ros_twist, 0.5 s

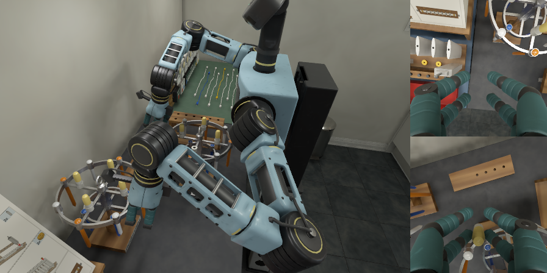R 410 37 293, 21 -5 -98, -26 -97 -1, 13, tips 19 -15 131, 19 15 131, -19 15 132, -19 -16 132. L 300 440 351, 20 1 -98, 10 -100 1, 23, tips 18 19 131, 19 -19 131, -19 -19 131, -19 20 131. Base. Camera 123 759 854, 10 -78 -61, -99 -17 4

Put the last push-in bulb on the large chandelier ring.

right_twist: {linear: {x: -0.211, y: 0.041, z: 0.005}, angular: {x: 0.00, y: 0.00, z: 0.00}}
right_gripper: {position: 0.013}
right_thumb: {thumb_x: 0.000, thumb_y: 0.000, thumb_z: 0.000}
right_index: {index_x: 0.000, index_y: 0.000, index_z: 0.000}
right_middle: {middle_x: 0.000, middle_y: -0.004, middle_z: -0.004}
right_ring: {ring_x: 0.000, ring_y: 0.003, ring_z: -0.002}
left_twist: {linear: {x: 0.000, y: 0.000, z: 0.000}, angular: {x: 0.00, y: 0.00, z: 0.00}}
left_gripper: {position: 0.023}
left_thumb: {thumb_x: 0.000, thumb_y: 0.000, thumb_z: 0.000}
left_index: {index_x: 0.000, index_y: 0.000, index_z: 0.000}
left_middle: {middle_x: 0.000, middle_y: 0.000, middle_z: 0.000}
left_ring: {ring_x: 0.000, ring_y: 0.000, ring_z: 0.000}
cmd_vel: {linear: {x: 0.000, y: 0.000}, angular: {z: 0.000}}
